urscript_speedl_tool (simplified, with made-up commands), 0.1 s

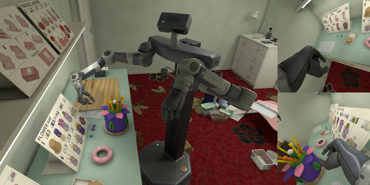R -325 722 1046, 83 49 -28, -32 0 -95, 7, tips 15 31 124, 15 63 125, 6 43 74, -10 40 66, -21 39 59. L 126 510 612, 0 100 0, 62 0 79, 6, tips 15 -31 124, 16 -62 125, 6 -43 74, -10 -40 66, -21 -39 59. Base. Camera 1730, 0 53 85, 100 0 0

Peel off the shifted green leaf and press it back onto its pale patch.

halt
